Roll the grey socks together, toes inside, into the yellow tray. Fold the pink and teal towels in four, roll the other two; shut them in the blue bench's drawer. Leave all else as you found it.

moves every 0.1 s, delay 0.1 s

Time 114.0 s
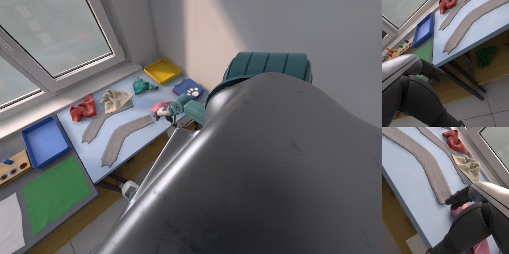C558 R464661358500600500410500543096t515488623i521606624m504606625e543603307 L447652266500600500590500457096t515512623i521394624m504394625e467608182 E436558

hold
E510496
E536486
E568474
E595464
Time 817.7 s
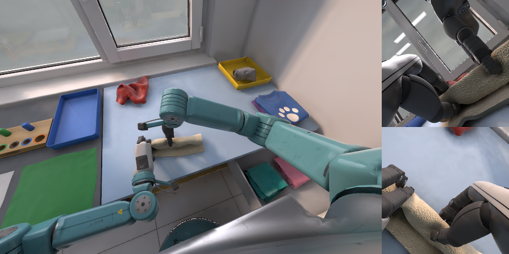C554 R478614317498594467479532592009t516531626i522556627m504554627e555581306 L458613312481564575519577439008t516469625i522447627m504446627e404591236 E480554

Rt500513497i499495497m500495497
Rt501518496i499493497m500493497
Rt501521495i499492497m501492497
hold
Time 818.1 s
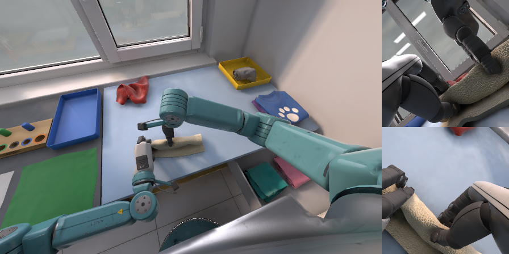C554 R478614317498594467479532592007t515529626i521551626m503552627e554581306 L458613312481564575519577439008t516469625i522447627m504446627e404591236 E480554

Rt501520494
Rt501520494
R500501500
hold
hold
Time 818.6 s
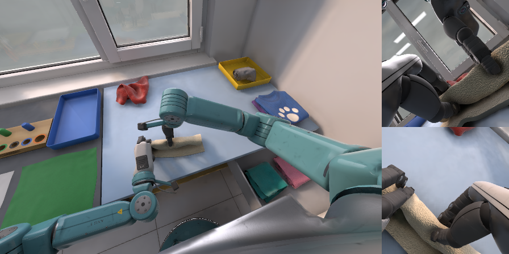C554 R478614317498594467479532592006t515530626i521550626m505552627e554581306 L458613312481564575519577439008t516469625i522447627m504446627e404591236 E480554

hold
hold
hold
hold
hold
hold
R500499500
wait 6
L500501499498500499500t500488497i498509497m500505497
L501502498496500499500t499499499i499492501m500493499
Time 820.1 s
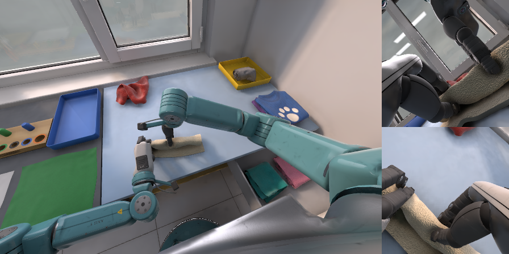C554 R478614317498594467479532592006t515530626i521551626m505552627e554581306 L458613312481564575519577439008t516469625i522447627m504446627e404591236 E480554

L500501498494500498500t499512500i499482501m500483500
L499499499494500498500t499516500i500475499m500480499
L499498500494500498500t499517500i500478496m500484498
L500499499495500498500t499517499i500488497m500489498
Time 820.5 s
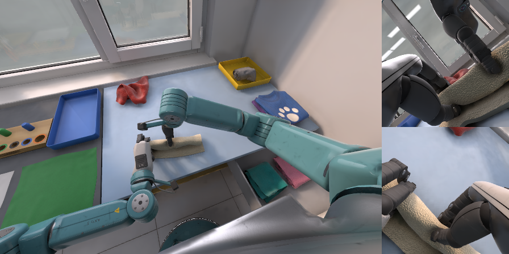C554 R478614317498594467479532592006t515530626i521551626m505552627e554581306 L458614312483569570521572434028t516475624i521432628m504431627e403590235 E480554

L500500498495500499500t499515499i500496499
L500500498495500499500t499515500i500500501
L499500499495500499500t499513501
L499500498495500499500t499512500i500501500
